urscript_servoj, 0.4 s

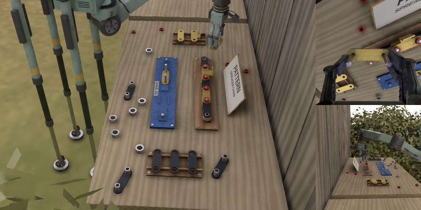R joints -46 115 83 86 66 99 -27, 758 -7 154, 0 1 -100, -28 -96 -1, 86. Torso joints 617. Base. Camera 805 -1521 1125, -15 72 -68, 98 21 -1
servoj([-0.8047, 2.0095, 1.4455, 1.4956, 1.1476, 1.7196, -0.4627])
rq_move(73)
set_torso([0.617])
set_base([0.000, 0.000, 0.0000])

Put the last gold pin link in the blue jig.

servoj([-0.7112, 1.9883, 1.3492, 1.6846, 1.1262, 1.7203, -0.9169])
rq_move(98)
